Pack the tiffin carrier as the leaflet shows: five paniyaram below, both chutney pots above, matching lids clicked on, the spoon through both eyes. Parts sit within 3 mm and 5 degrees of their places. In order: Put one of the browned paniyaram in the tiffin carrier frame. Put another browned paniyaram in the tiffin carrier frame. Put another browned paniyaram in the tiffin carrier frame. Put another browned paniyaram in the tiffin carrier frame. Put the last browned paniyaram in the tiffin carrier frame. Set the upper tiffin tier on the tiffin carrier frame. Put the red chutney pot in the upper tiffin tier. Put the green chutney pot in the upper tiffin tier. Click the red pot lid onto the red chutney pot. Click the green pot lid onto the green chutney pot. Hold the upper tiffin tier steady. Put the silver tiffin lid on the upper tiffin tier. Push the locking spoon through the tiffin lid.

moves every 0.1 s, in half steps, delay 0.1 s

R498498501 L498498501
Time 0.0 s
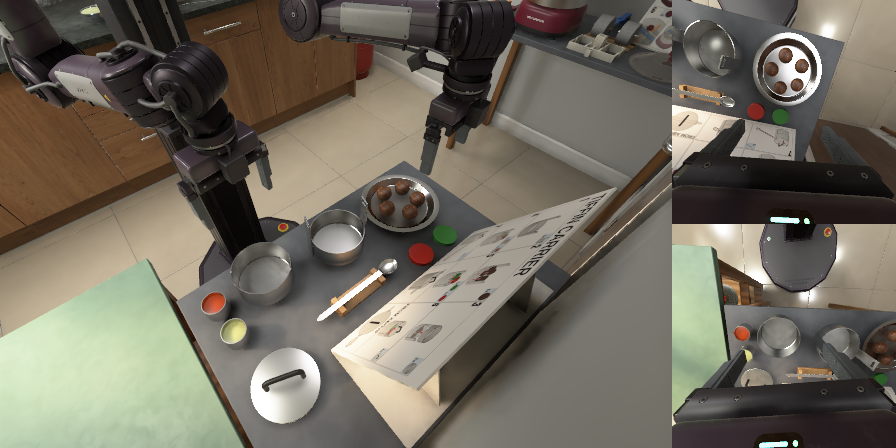C552 R460607341500600500568500574110e383569383 L551606371500600500568500574110e487562425

hold
R504496502499498498500
R512492503496498498500
R521488505495496496500
R527484507495494496500
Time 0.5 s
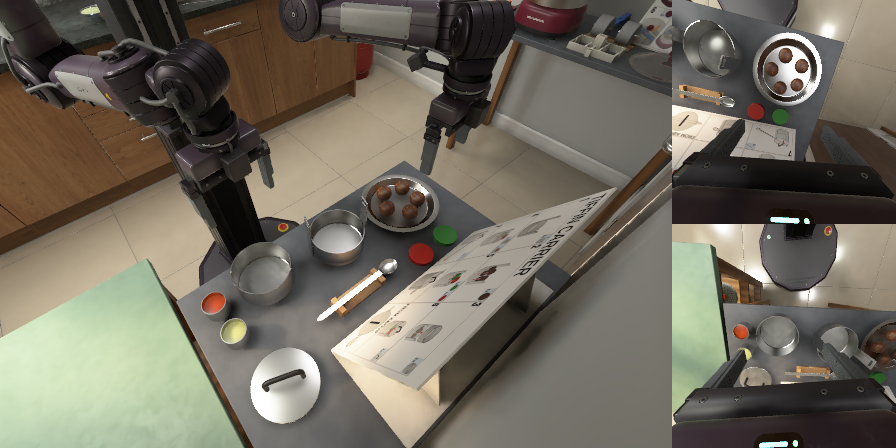C552 R462605341501600498567501575110e383569381 L551606371500600500568500574110e487562425

R535480511492494496500
R542476514491492494500e523504474
R546472516490490493500e528504474
R551468520487488492500e528504467
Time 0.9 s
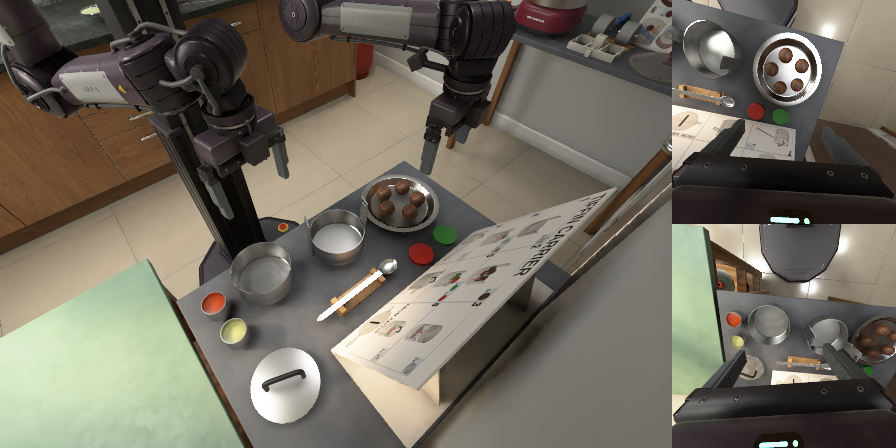C552 R471601344505600492562503578110e387570376 L551606371500600500568500574110e487562425

R552466521484486492500e530502459
R552466524481486491500e532500455
R550466528479486491500e534498451
R548466529477486489500e534494448
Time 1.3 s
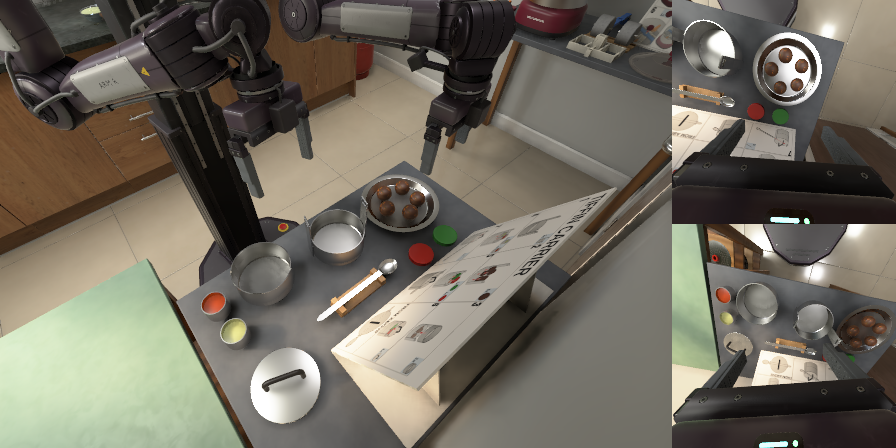C552 R483593349512597480554511583110e394570365 L551606371500600500568500574110e487562425

R545468532477484489500e535492445
R538472532473482490500e537488441
R532478527471484491500
R525484521470484489500
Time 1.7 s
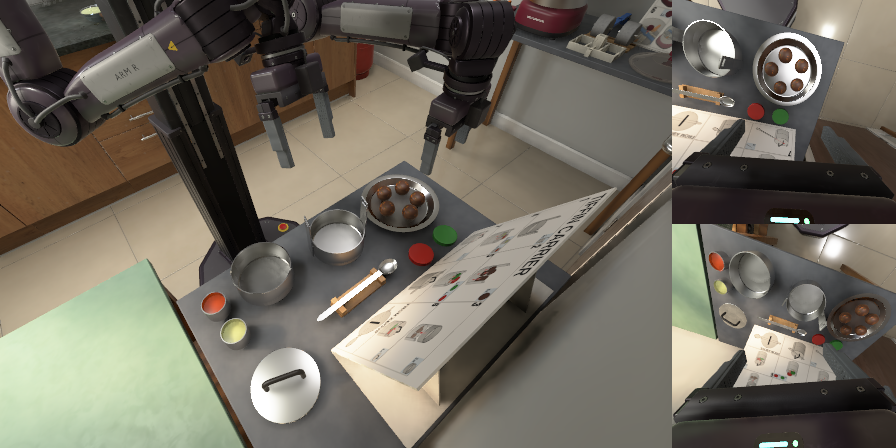C552 R493587355523590463545524586110e402568352 L551606371500600500568500574110e487562425

R517490517469484491500e536472434
R510498507466484490500e537468439
R504504495464484491500e533462437
R497510482464484491500
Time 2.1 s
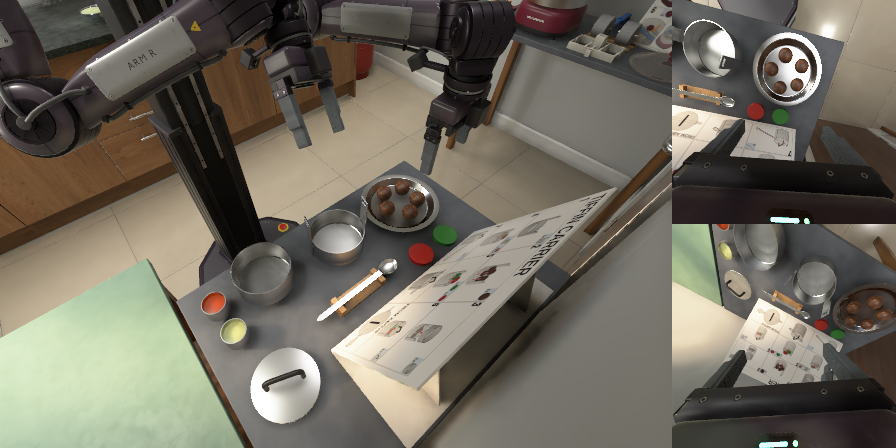C552 R497586357537573442536546581110e409560337 L552606371500600500568500574110e487562425

R492514469464484491500
R490518455465484493500e528446436
R491520443469484495500
R493522436477482499500
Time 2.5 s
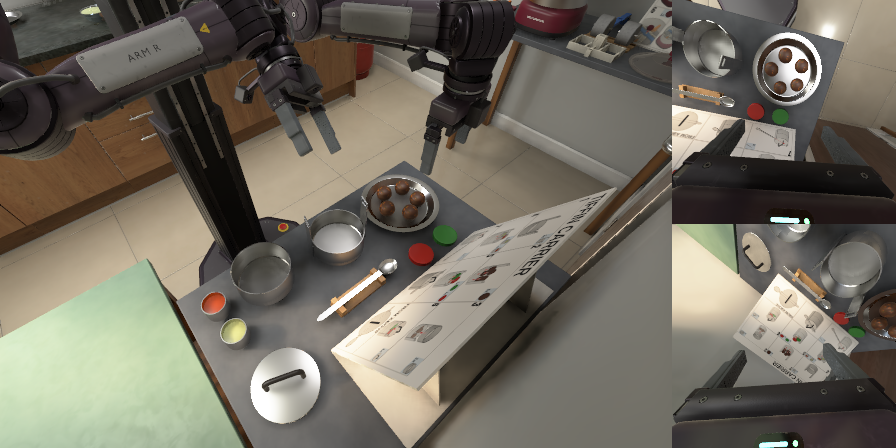C552 R495590349547555431531563571110e416547322 L551607371500600500568500574110e487563425

R498524435487480507500
R499524437499482516500
R498524442508484521500
R494522450515484524500
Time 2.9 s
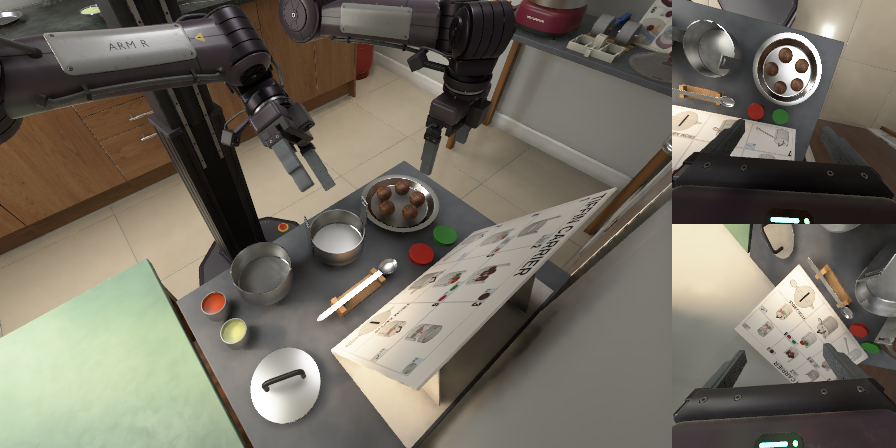C552 R495595335553554435516569570110e419530310 L551606371500600500568500574110e487562425

R490516458517486527500
R485510466520488528500e495420469
R479506471523490528500e491424474
R474498472520492528500e495424479
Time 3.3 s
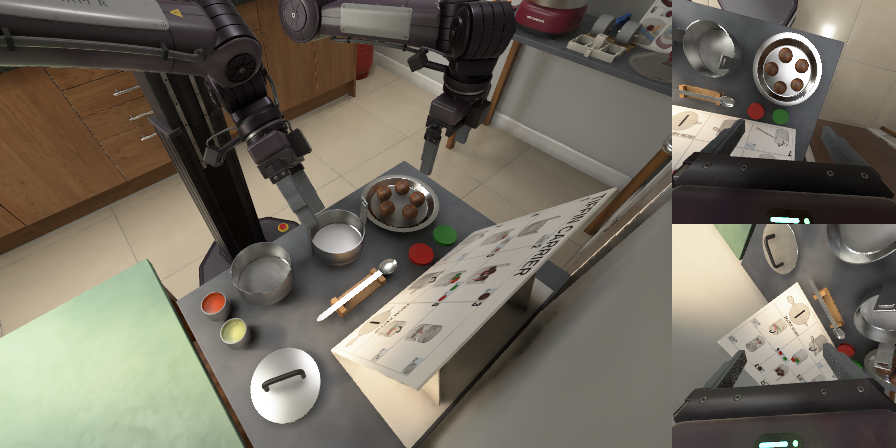C552 R493599325547572449495560580110e419512302 L551606371500600500568500574110e486562425

R468494473520494528500e493428487
R466490477520498525500e491432487
R462484478520500525500e487436492
R462480481519500523500e485438496
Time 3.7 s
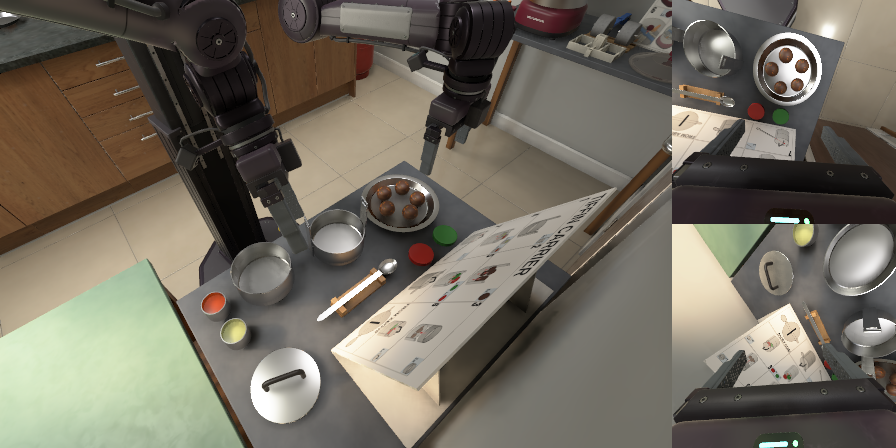C552 R486598319533587462482545587110e416496300 L551606371500600500568500574110e487562425

R461478487520500520500e483440497
R460474489520502520500e482448498
R463472493518502519500e483456500
R464472494519502516500e482456503
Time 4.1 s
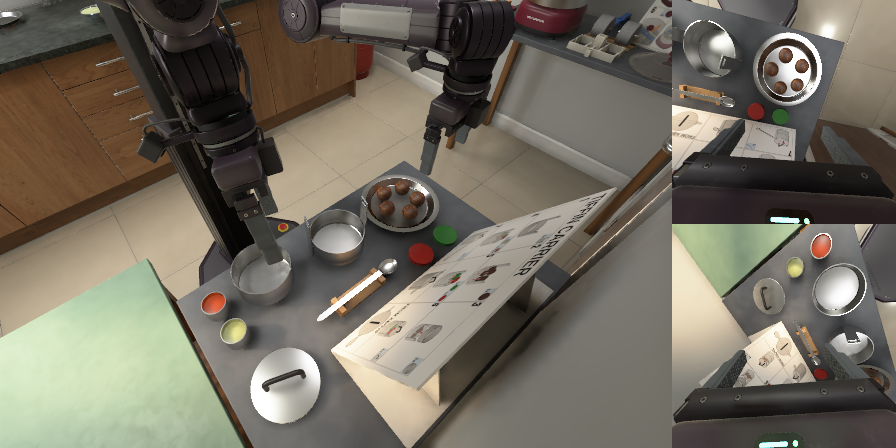C552 R478592315518595476476528593110e412484299 L551606371500600500568500574110e486562425

R464470499518504514500e484458505
R468470501515504514500e489464505
R472472503514502512500e488470504
R475474503513502508500e486474505
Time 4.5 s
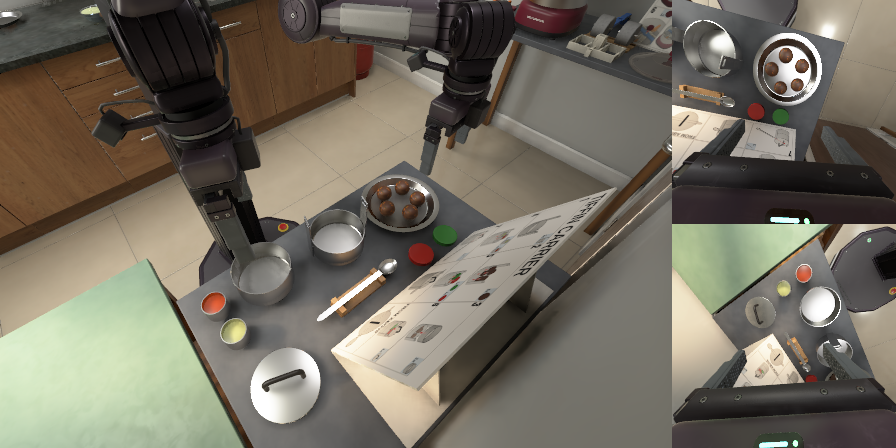C552 R471586314507599488476513596110e407476300 L551606371500600500568500574110e486562425

R476476505512504506500e489478505
R479480505510504507500e496484505
R484482505509502506500e498488504
R489486505505500504500e497490502
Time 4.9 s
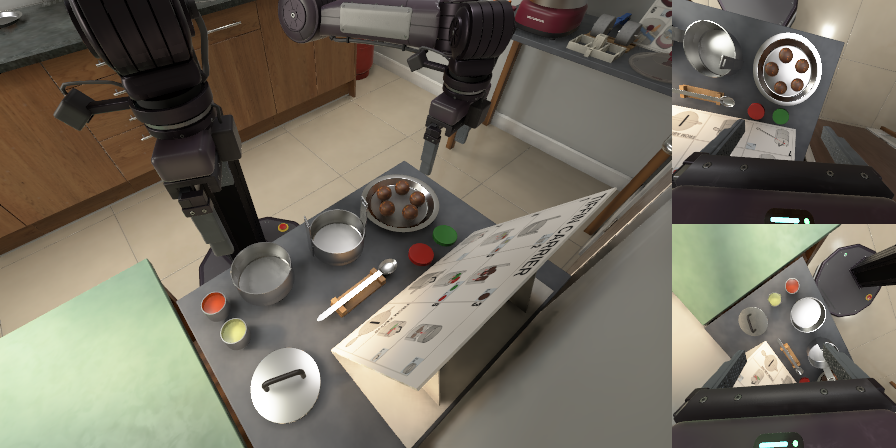C552 R466581315502600497478503598110e404471301 L551606371500600500568500574110e486562425

R494490505504500502500e502494503
R495494504
hold
hold
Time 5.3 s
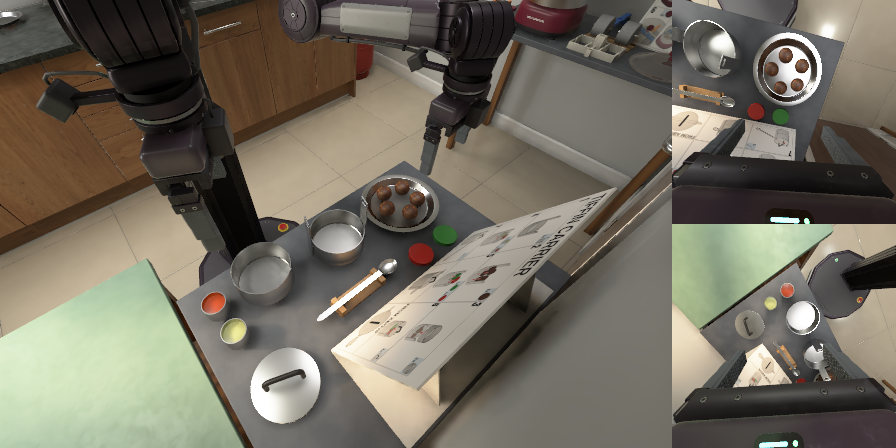C552 R465580315500600500478500598110e403470301 L551606371500600500568500574110e486562425

hold
hold
hold
R498498504
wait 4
L502496499499500498500
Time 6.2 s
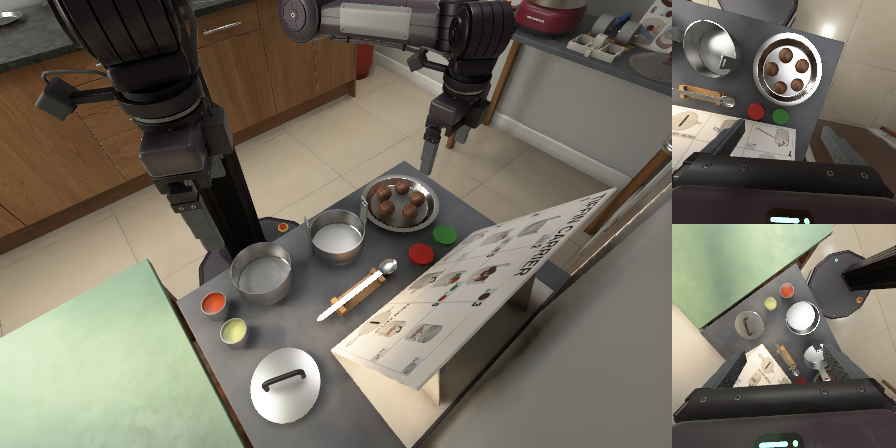C552 R465580315500600500478500598110e403470301 L551606371500600500568500574110e486562425

L504490492498500494500
L509482486496502491500
R498498504 L512476479495502489500
L513470471492502486500
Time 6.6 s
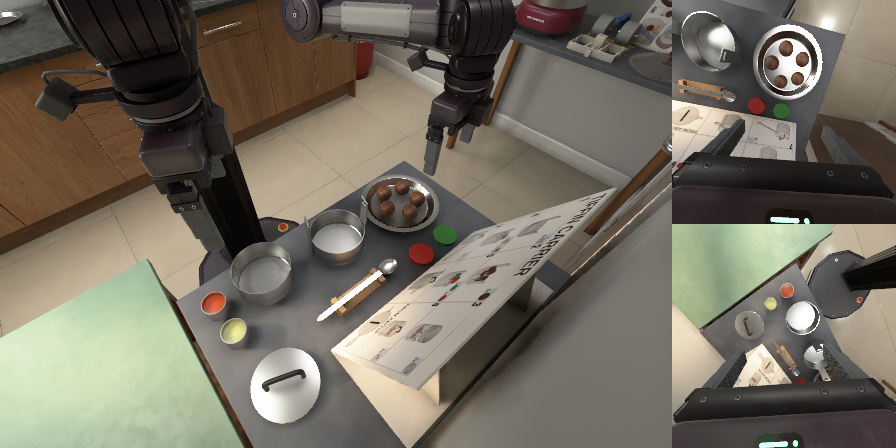C552 R465580316500600500478500598110e403470301 L553603368506600497568498573110e488562426

L514464465491504484500
L514458458489506481500
L511456450488506479500
L505454445486508478500
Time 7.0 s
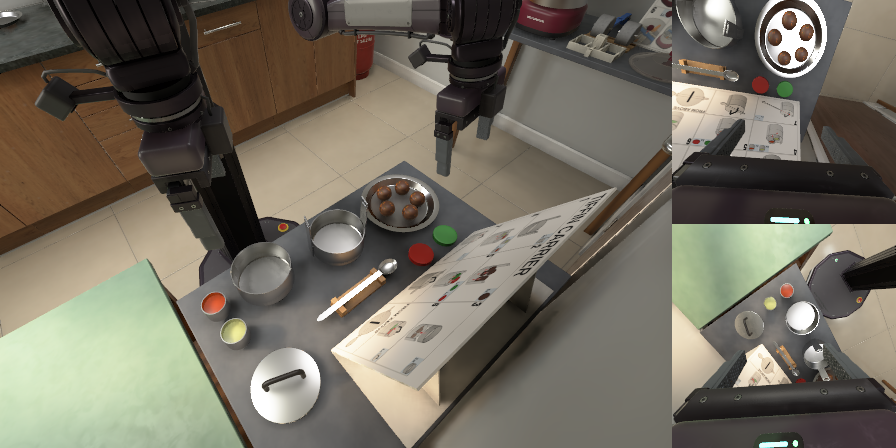C552 R465579316500600500478500598110e403470301 L556595358520597489570493571110e493561427

L498450442485510476500
L487452438484512477500
L478454435482514478500
L468456435483518480500
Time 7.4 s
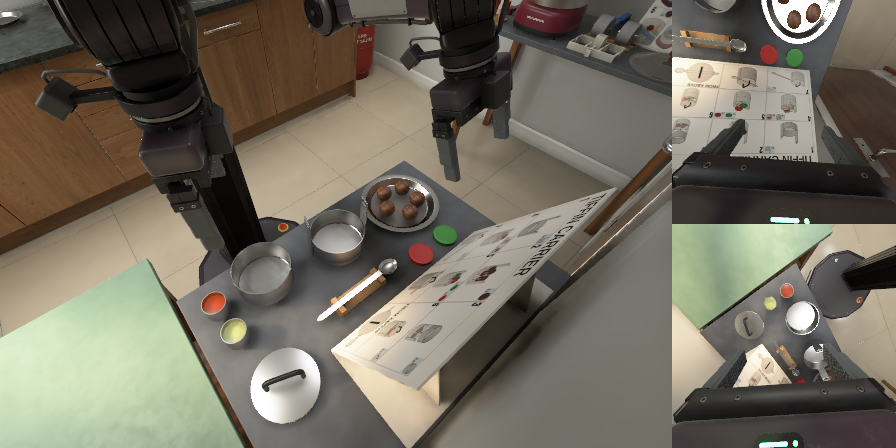C552 R465580316500600500478500598110e403470301 L554584343535590476575488565110e499560431

L454462437482520481500e541482512
L448464441480520482500e549478516
L444464449481520484500e552472517
R500498503 L443462459481516484500e555464515
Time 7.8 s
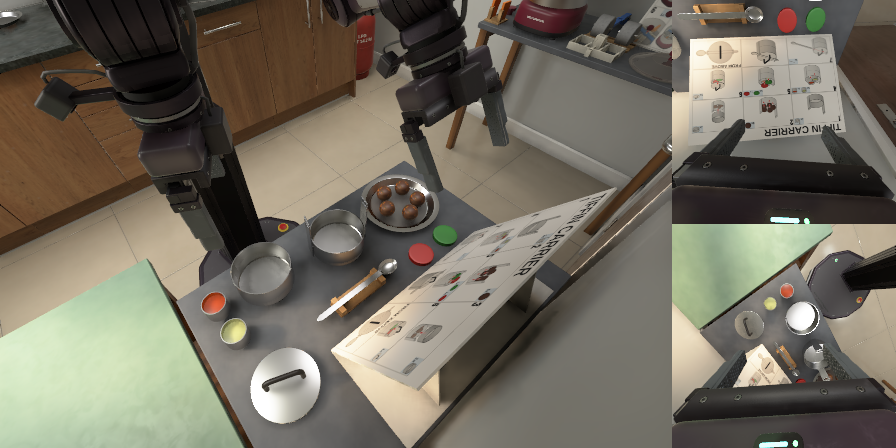C552 R465579316500600500478500598110e403470301 L543576329542580458582485555110e509555434

L447460471482512486500e562454514
L457456484482510488500e569442514
L467456499481506491500e572430514
L474464512484504495500e571422516
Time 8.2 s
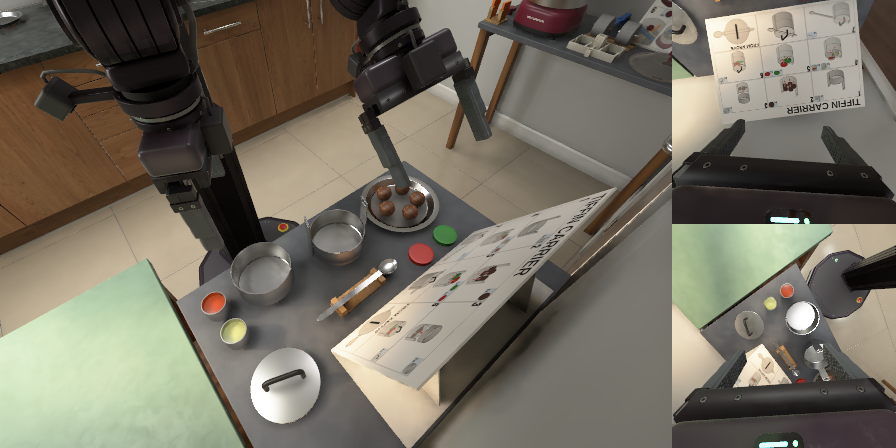C552 R465580316500600500478500598110e403470301 L533567325547569445584484551110e523543438

L478474518486504498500e562416514
L476488522491506504500e555412512
L472502523498510511500e545414507
L470516527505514514500e532416504
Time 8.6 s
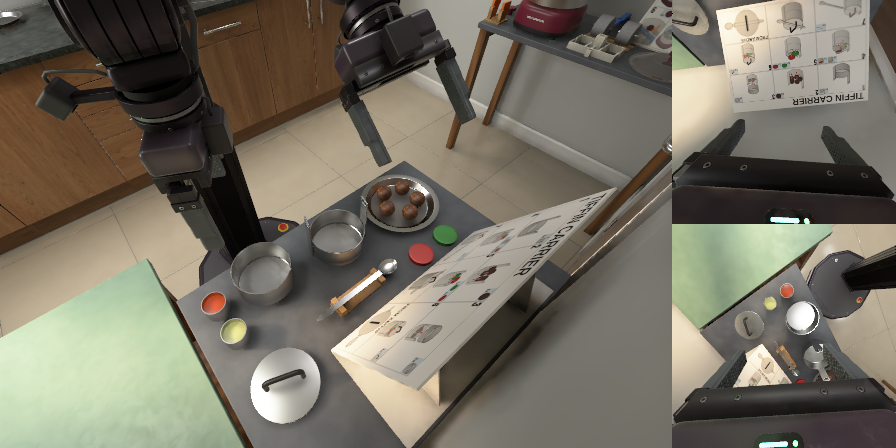C552 R465579316500600500478500598110e403470301 L528565329542566438587490548110e536525442

L469528529512516516500e526422501
L473534537518514519500e523422498
L478536545521512519500e515424497
L486534552524510520500e513426501
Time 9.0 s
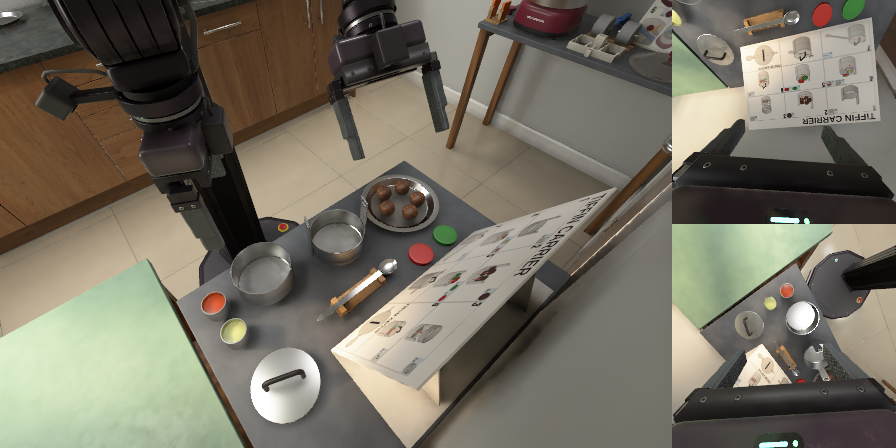C552 R465579316500600500478500598110e403470301 L522573337526578443592497538110e541507442

L495532561527506520500e508432501
L504528566526500518500e505436504
L510522569525496517500e502442506
L514516571526494516500e499444508
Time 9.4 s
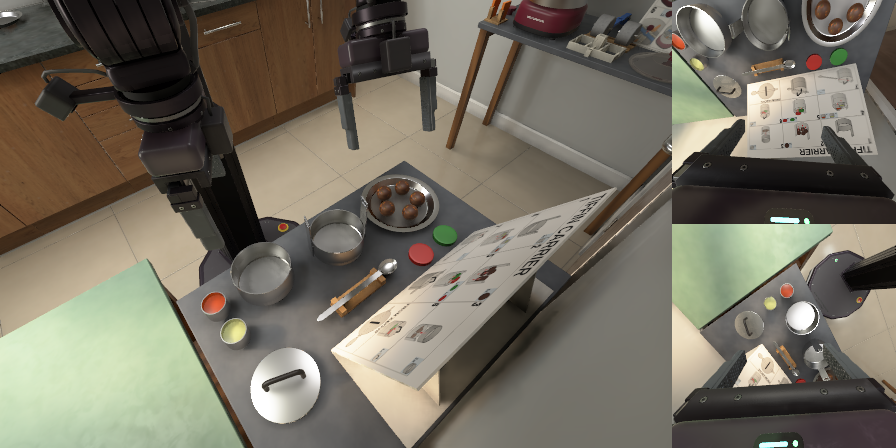C552 R465579316500600500478500598110e403470301 L523579351514590459593503537110e542493444

L516512570525492514500e496450505
L516506567522490514500e495454506
L515502561519488513500e495458511
L514500557518488512500e495466506
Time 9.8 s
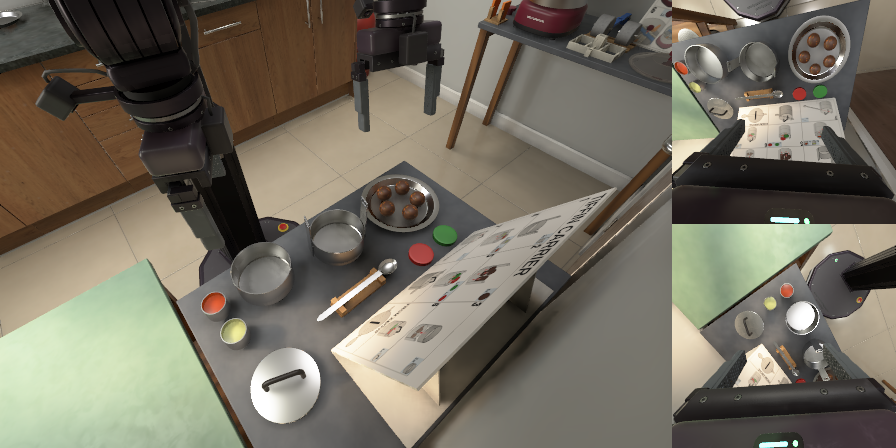C552 R465579316500600500478500598110e403470301 L527581366506597476589506545110e541482447

L512498551517488510500e494472502
L510496542513490508500e495478504
L507494534509492506500e495480504
L504496526506494505500e496484501
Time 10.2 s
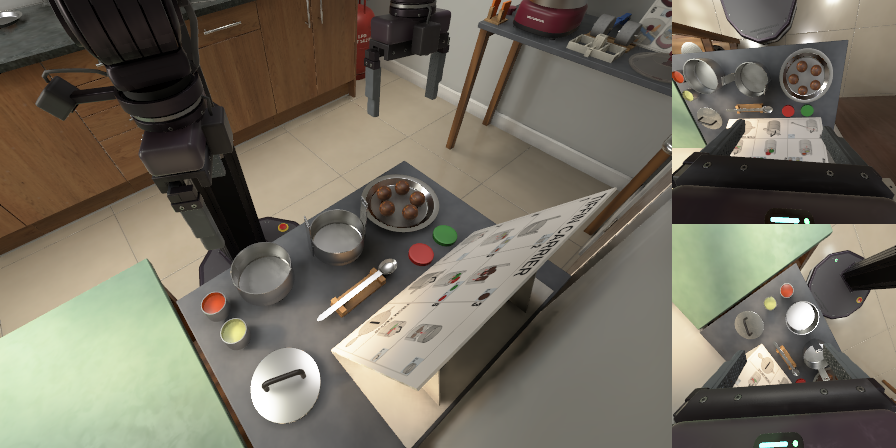C552 R465579316500600500478500598110e403470301 L529581375501599486585507553110e540476450

L501496519505496504500e496492495
L500498510
L498498504
hold
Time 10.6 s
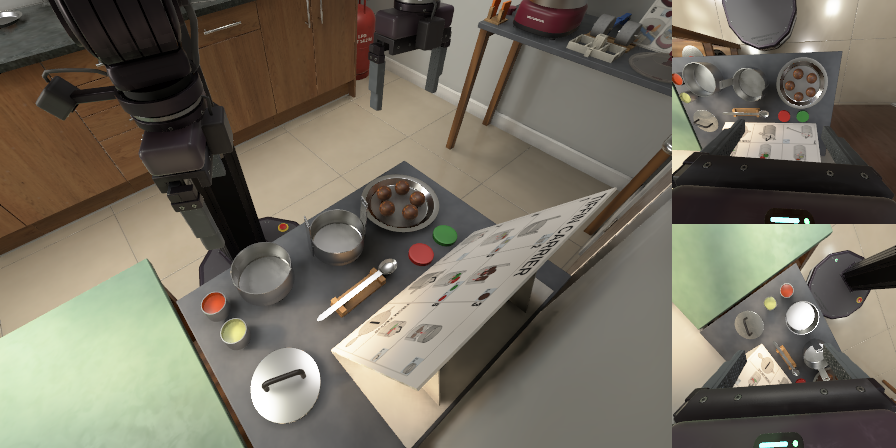C552 R465579316500600500478500598110e403470301 L530580377499599488584507554110e540475450

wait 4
L497498502
hold
hold
hold
R498502501 L498502501
R498510501e507514500 L497510502e500512493
R498522501e506526501 L497522502e499524496
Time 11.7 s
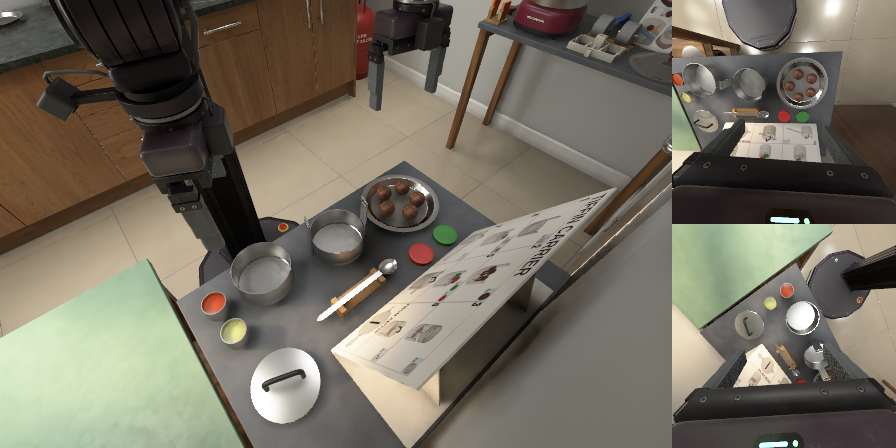C552 R465581316500600500478500598110e403471301 L529581378500599488584507554110e540476450

R497532502e506534501 L498530501e499534496
R497538502e507540500 L498538501e500540493
R498546501e509546499 L500548503e501544492
R498544501e509544499 L500544503e500544493
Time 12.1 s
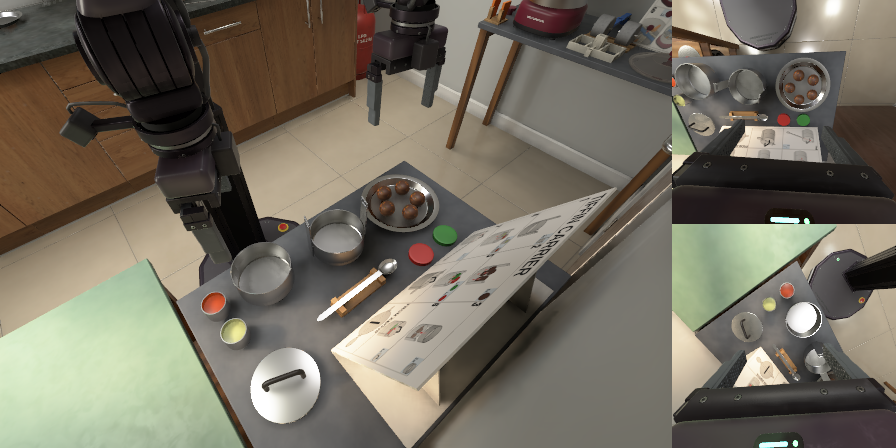C552 R465590316500600500478500598110e404479301 L529591378499599488584507554110e540484450

R498538501e507540500 L498536501e501540494
R500532503500500500500e506536501 L498532501e499536496
R498534504e506538501 L497534502e499538496
R497534502e504538502 L497534502e499538496
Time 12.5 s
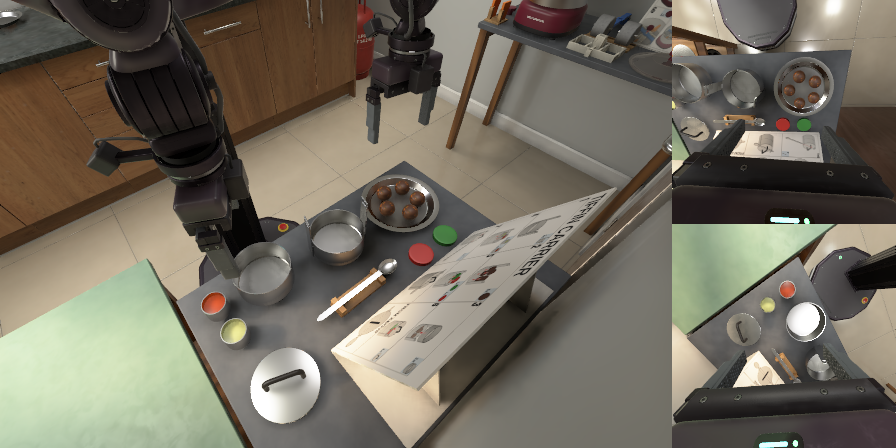C552 R465598316500600500478500598110e404488301 L529599378499599488584507554110e540493450

R498538501e503540500 L500538503e499540496
R498540501e504544499 L498540501e501544494
R498538501e504542499 L498538501e501542494
R498534501e504538502 L498534501e499538496
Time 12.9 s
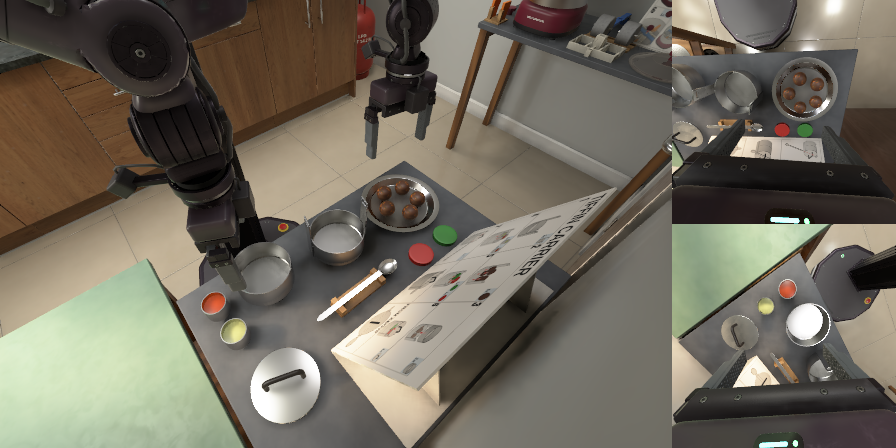C552 R465607316500600500478500598110e404497301 L529608378499599488584507554110e540502450

R498540501e506542501 L498540501e501542494
R497540502e506542501 L498538501e501542494
R497536502e504540499 L498536501e499540496
R498532501e503538500 L498534501e499538496
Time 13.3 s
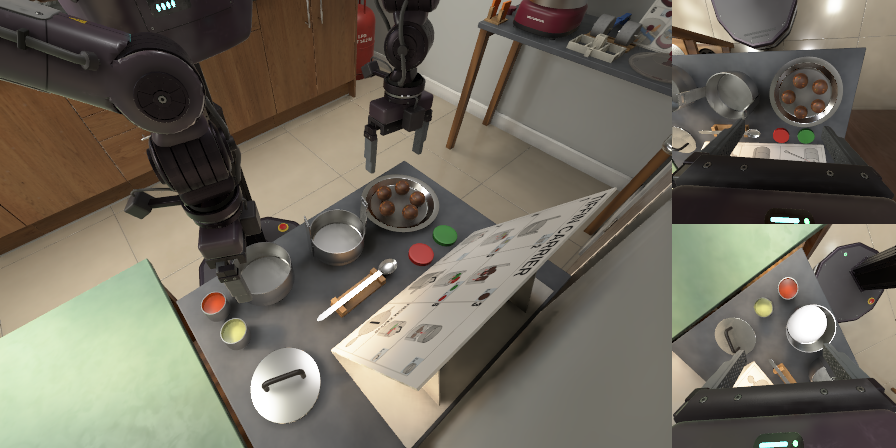C552 R465616316500600500478500598110e404505301 L529617377499599488584507554110e540510450

R498536501e506540501 L498536504e499540496
R498538501e506540501 L498538504e499540496
R498540501e506542501 L498540501e501542494
R498538501e504542499 L498536501e501540494
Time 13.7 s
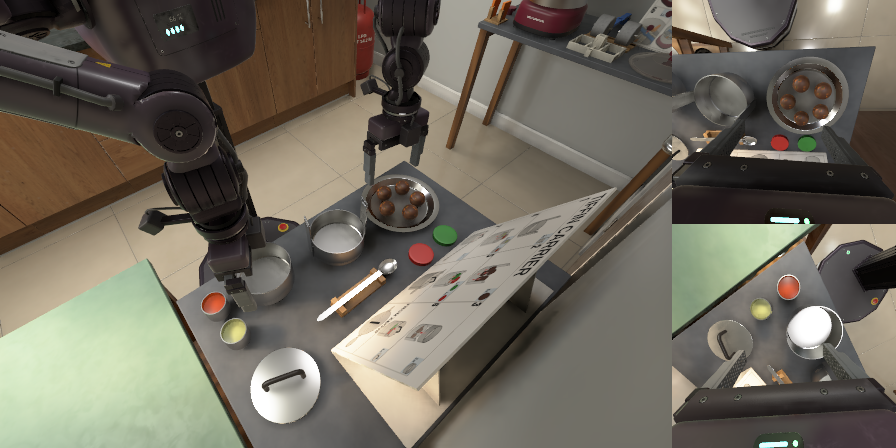C552 R465625316500600500478500598110e404514301 L529625378499599488584507554110e540519450

R498534501e504538499 L498534501e499536496
R498528501e504534502 L498530501e499534496
R497522502e500530503 L498522501e499532498
R497512502e501520502 L498510501e499520498
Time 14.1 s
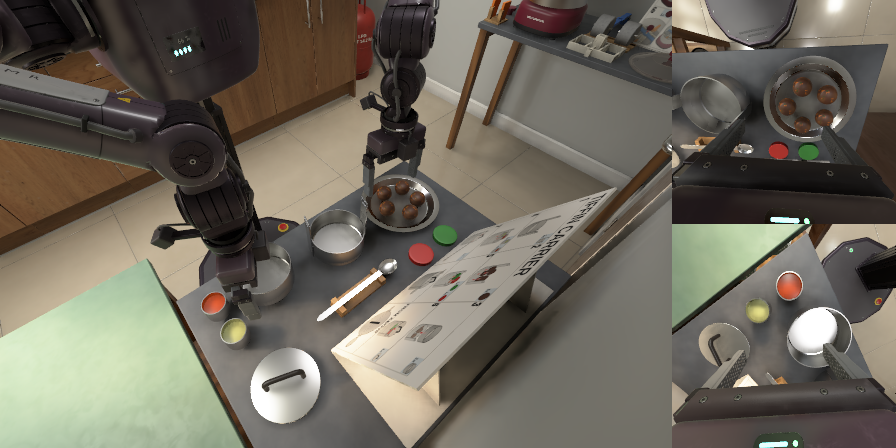C552 R465631316500600500478500598110e403522301 L529632378500599488584507554110e540526450

hold
hold
hold
hold
hold
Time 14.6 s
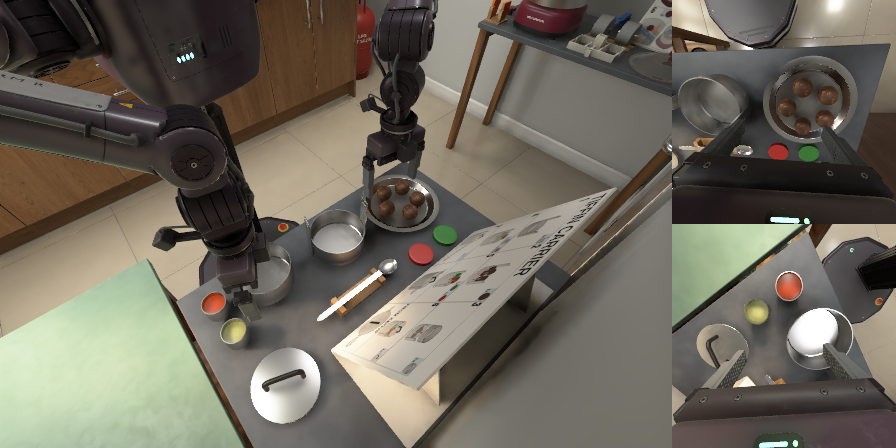C552 R465632316500600500478500598110e403522301 L529633378500599488584507554110e540527450

R500500500500500500460 L498506501500498500460
R500500500500500500460e502512496 L498516501500498500460e505522496
R498500501500500500460 L500536503500500500460e510546497
L500550503e511556495
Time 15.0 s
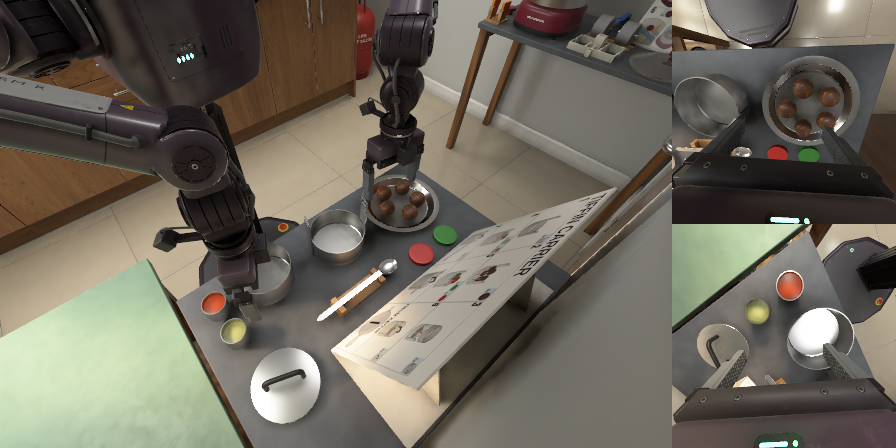C552 R465632316500600500478500598100e403524300 L529637378499599488583507555110e541532450

R498500501500500500460 L501540502e507542493
R498500501500500500460 L500520503499500498460
R497498502500500500460 L498506501499500498460
R497498502500500500469 L497502502500500500500
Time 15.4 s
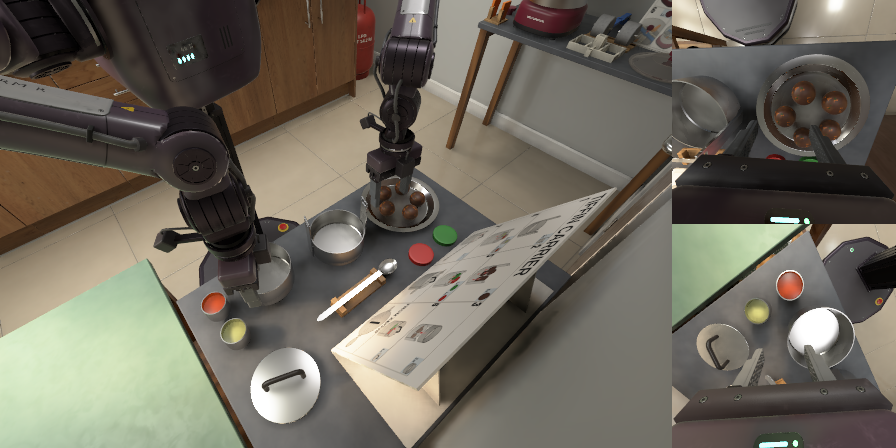C552 R465632316500600500478500598043e403524300 L530643378500599488583507555059e542537450

L498500501
hold
hold
hold
hold
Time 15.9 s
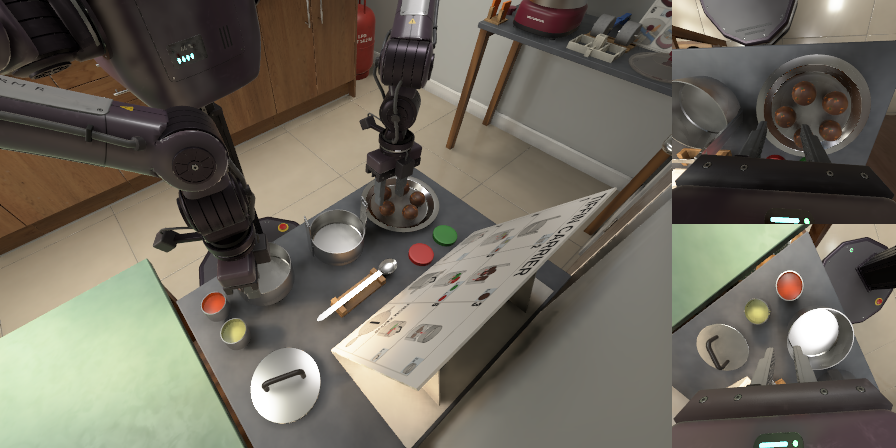C552 R465632316500600500478500598026e403524300 L530643378500599488583507555047e542538450

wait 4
L498508501
L497522502e503524498
L498536504e504538495
L500540503
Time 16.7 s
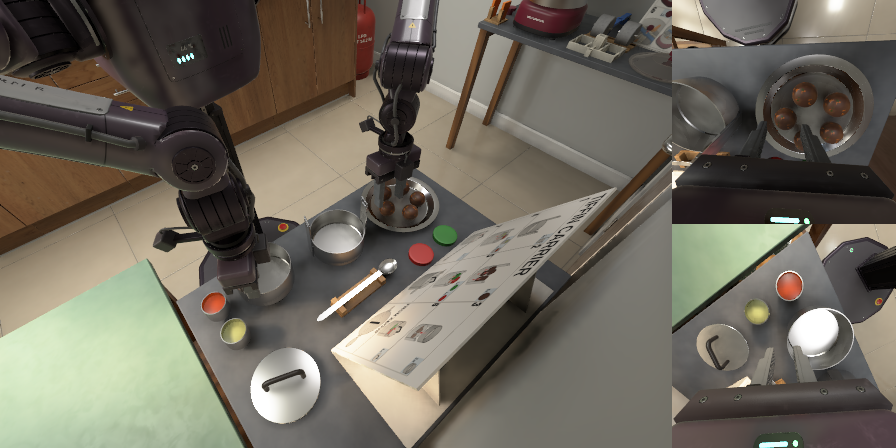C552 R465632316500600500478500598026e403523300 L529646378500599488583507555047e542542449

L498534501
L498522501
L498508501
hold
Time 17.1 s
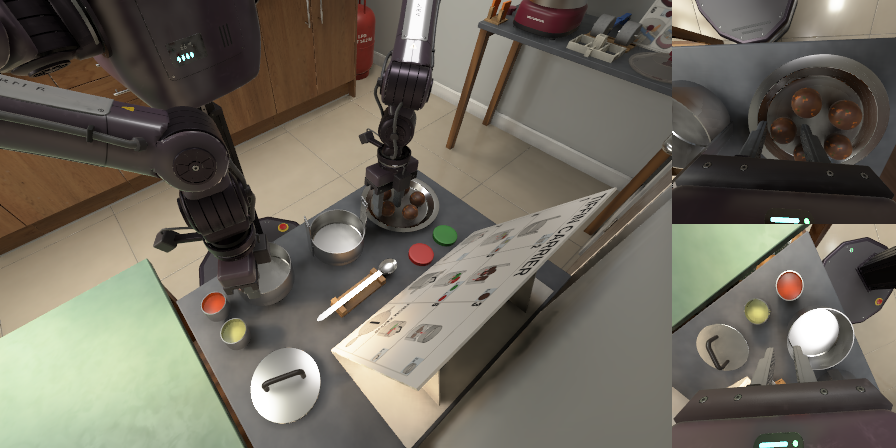C552 R465632316500600500478500598026e403523300 L530653378500599488583507555047e542545448

hold
hold
L498500501500500500480
hold
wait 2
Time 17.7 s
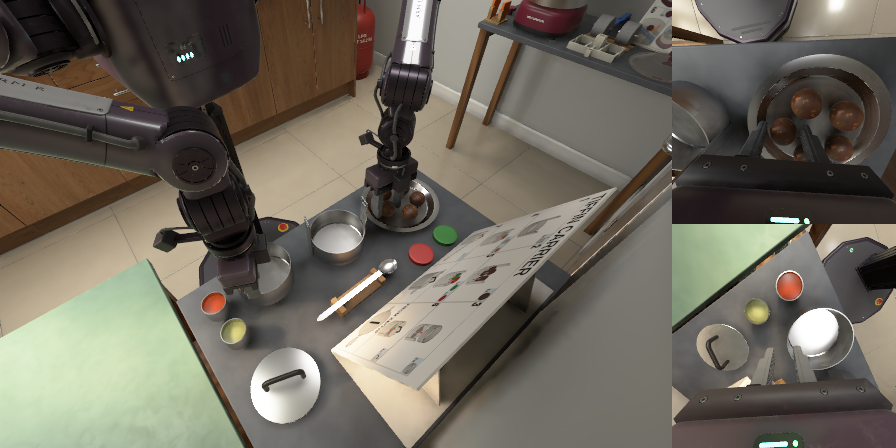C552 R465632316500600500478500598026e403523300 L529653378500599488583507555041e543545448

L498498501
hold
hold
hold
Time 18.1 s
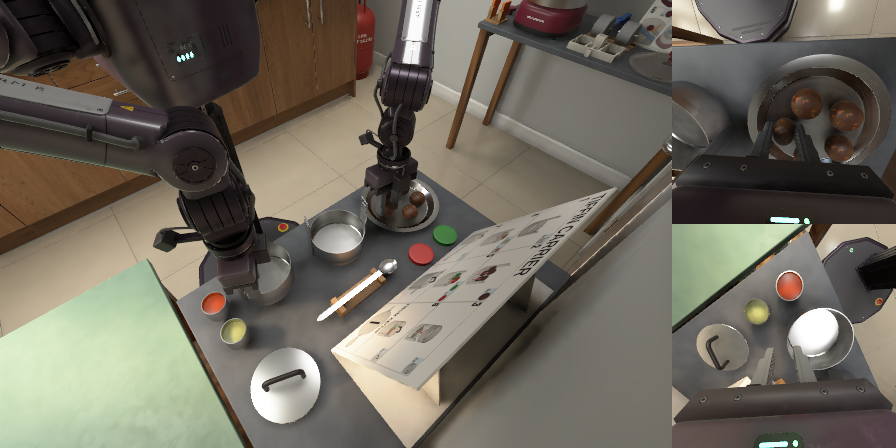C552 R465632316500600500478500598026e403523300 L529653378500599488583507555029e542545448

hold
L498484501
L498466501
L497436500500508500500
L493410497500514500500
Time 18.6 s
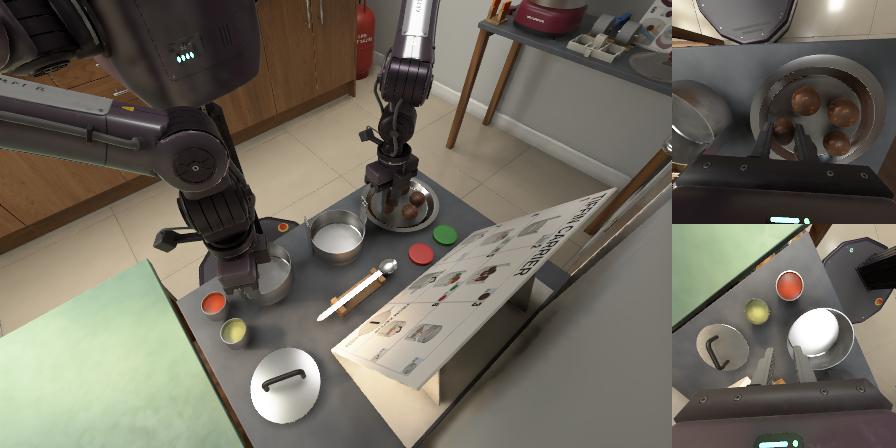C552 R465632316500600500478500598026e403523300 L529648378499599488584507554029e542542450

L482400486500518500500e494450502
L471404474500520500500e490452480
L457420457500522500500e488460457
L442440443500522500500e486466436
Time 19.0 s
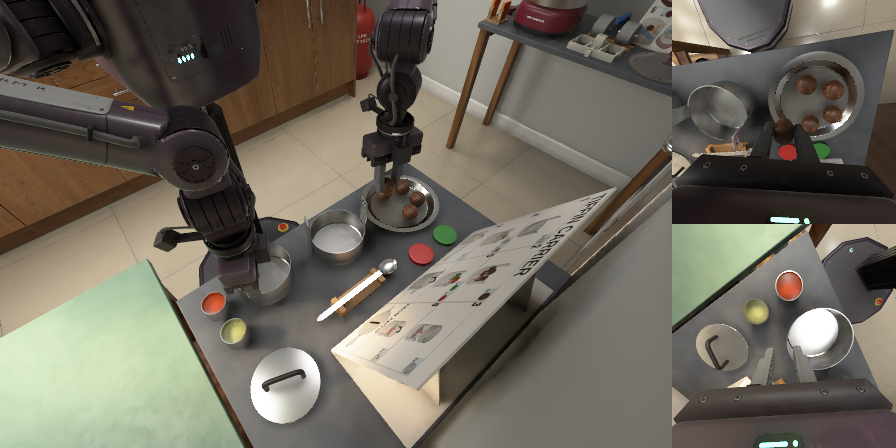C552 R465632316500600500478500598026e403524300 L525627373498599488591507542029e541532448

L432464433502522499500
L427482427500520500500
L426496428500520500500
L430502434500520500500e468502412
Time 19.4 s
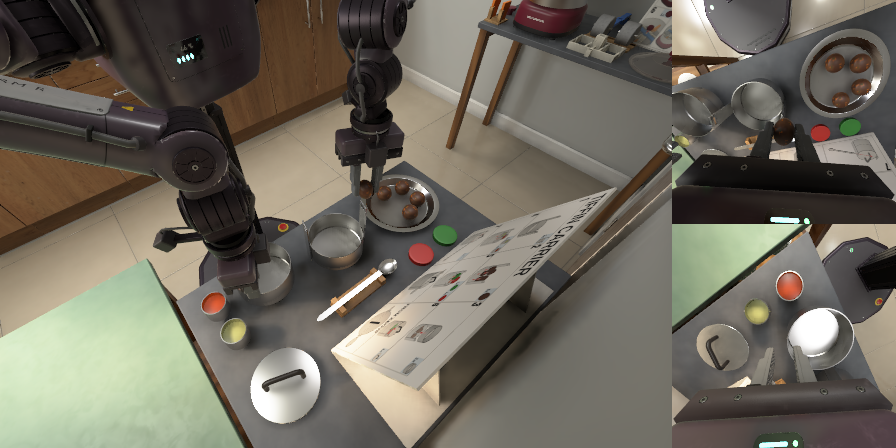C552 R465632315500600500478500598026e403524300 L510620358496599489596506526029e536529429

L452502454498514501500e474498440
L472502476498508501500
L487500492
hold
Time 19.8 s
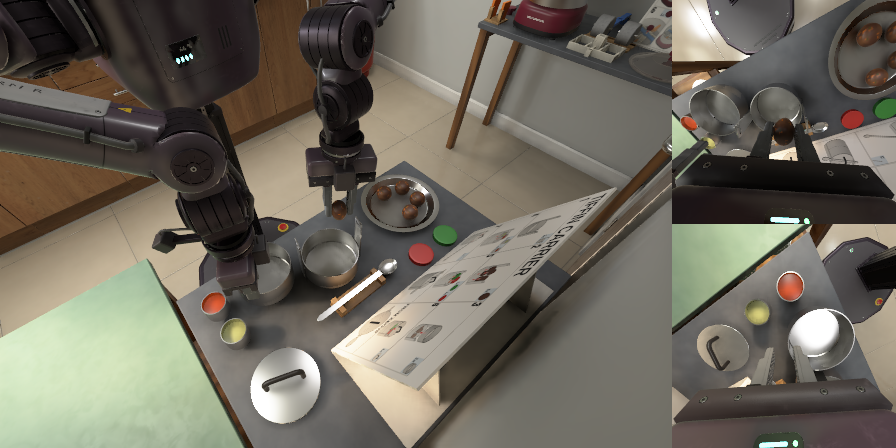C552 R464632315500600500478500598026e403523300 L501621348495599490598507517029e532528420

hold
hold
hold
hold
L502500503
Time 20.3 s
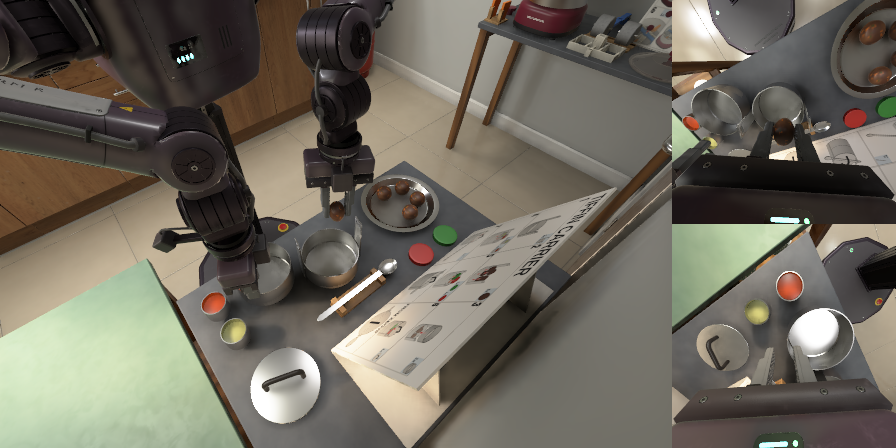C552 R465632315500600500478500598026e403524300 L501621348495599489598507517029e532528420

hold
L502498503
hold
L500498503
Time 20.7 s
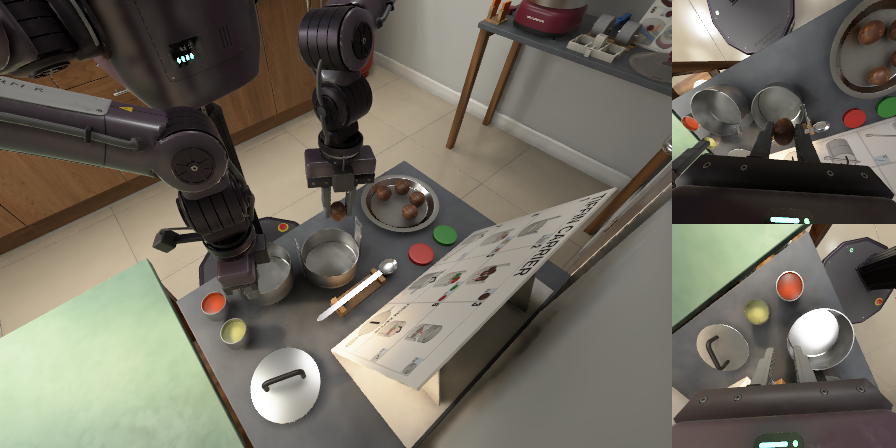C552 R465632315500600500478500598026e403524300 L501621348495599489598507517029e532528421

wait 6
L497498492
L493498480
L486500456500502500500
L481500437
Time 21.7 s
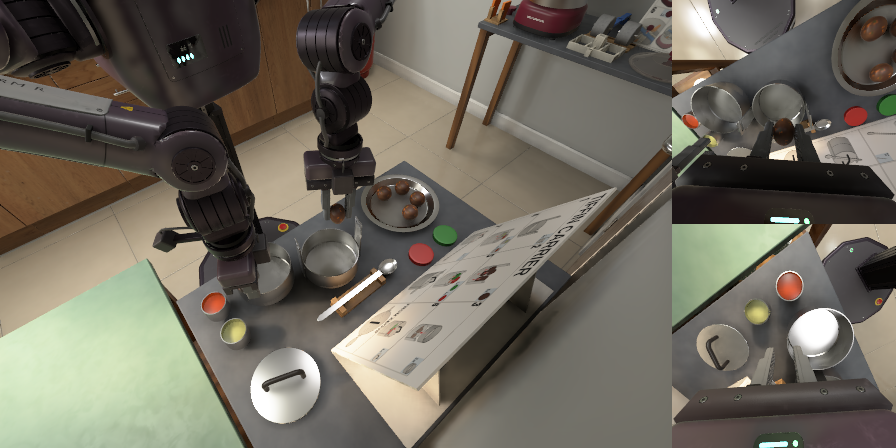C552 R465632316500600500478500598026e403523300 L500621345495599489598507517029e530529416

L484498447
L490498473
L497498492
hold
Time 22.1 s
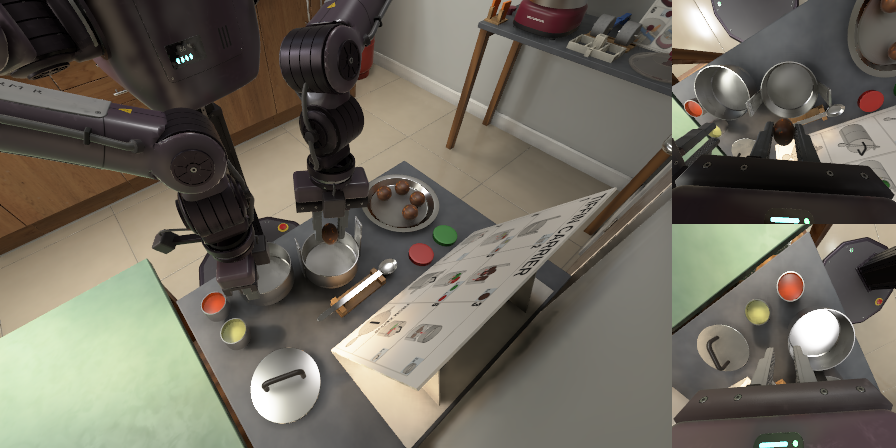C552 R464632315500600500478500598026e403523300 L497621335495599490598507516029e526530409

hold
hold
hold
hold
